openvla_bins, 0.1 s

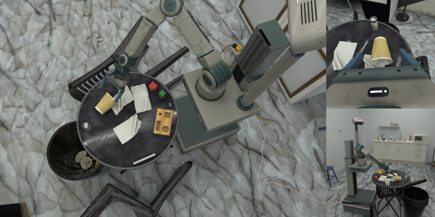R -302 -84 1328, -53 73 44, -73 -65 20, 110. Base. Camera 2058, 1 -32 -95

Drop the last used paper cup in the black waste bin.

126 132 133 128 128 130 254 128 128 128
